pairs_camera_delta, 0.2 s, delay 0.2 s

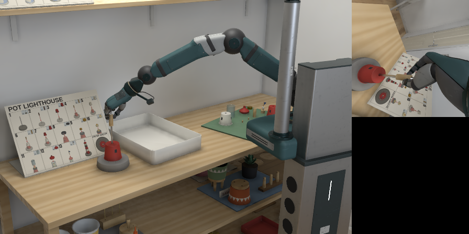R -265 -2 1828, -32 63 71, -82 18 -54, 5, tips 16 33 124, 15 61 125, 6 45 63. Base. Camera 833, 0 -94 -33

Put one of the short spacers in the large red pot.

position x=-1 y=+59 z=+21 rotation rx=+0.0 ry=-0.1 rz=+0.1 grip=-5 thumb thumb_x=+1 thumb_y=+9 thumb_z=-2 index index_x=+1 index_y=-8 index_z=-3 middle middle_x=+0 middle_y=+0 middle_z=+0 | base forward=+0 left=+0 turn_left=+0.0
